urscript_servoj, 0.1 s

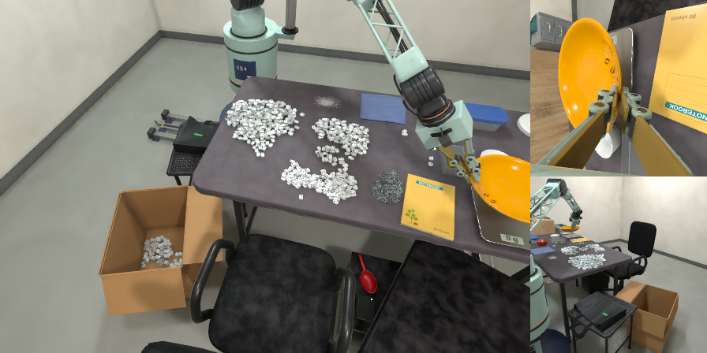R joints -44 62 58 50 32 17, 805 949 858, 12 69 -72, -12 -71 -70, 5. Torso joints 8. Base. Camera 1520 497 1561, -61 -18 -77, -26 97 -2
servoj([-0.7738, 1.0885, 1.0077, 0.8800, 0.5541, 0.2969])
rq_move(248)
set_torso([0.008])
set_base([0.000, 0.000, 0.0000])

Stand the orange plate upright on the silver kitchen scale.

servoj([-0.7769, 1.0980, 1.0014, 0.9286, 0.5433, 0.2556])
rq_move(255)
set_base([0.000, 0.000, -0.0001])
